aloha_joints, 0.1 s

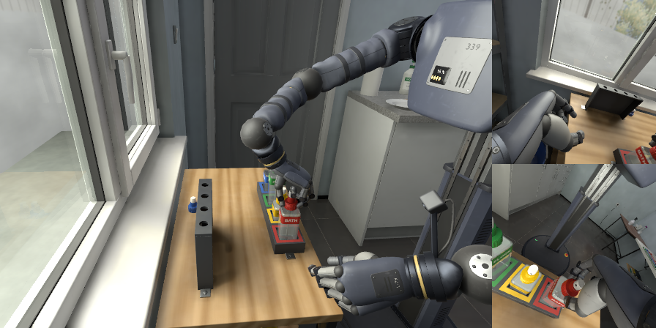R joints 66 7 -83 54 100 -98 -120, 484 -26 142, 0 -1 -100, -98 22 0, 27, tips 14 24 124, 25 66 126, 6 66 125, -10 40 63, -21 39 56. L joints 39 66 -74 100 7 -1 125, 532 224 178, 16 -80 -57, -98 -19 0, 16, tips 15 -25 124, 15 -69 125, 6 -43 74, -10 -40 66, -22 -39 60. Torso joints 777. Camera 776 546 556, -25 -86 -44, -97 26 3
[0.682, 1.157, -1.293, 1.750, 0.118, -0.023, 2.174, 0.16, 0.015, -0.025, 0.124, 0.015, -0.069, 0.125, 0.006, -0.043, 0.074, -0.010, -0.040, 0.066, -0.022, -0.039, 0.060, 1.146, 0.123, -1.449, 0.945, 1.740, -1.712, -2.102, 0.28, 0.014, 0.024, 0.124, 0.025, 0.066, 0.126, 0.006, 0.066, 0.125, -0.010, 0.040, 0.063, -0.021, 0.039, 0.056, 0.777]

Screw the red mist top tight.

[0.681, 1.156, -1.292, 1.748, 0.118, -0.021, 2.173, 0.16, 0.015, -0.025, 0.124, 0.015, -0.068, 0.125, 0.006, -0.043, 0.074, -0.010, -0.040, 0.066, -0.021, -0.039, 0.059, 1.093, 0.264, -1.383, 1.116, 1.769, -1.495, -1.728, 0.12, 0.018, 0.048, 0.117, 0.022, 0.052, 0.122, 0.006, 0.056, 0.121, -0.010, 0.040, 0.060, -0.021, 0.039, 0.054, 0.778]
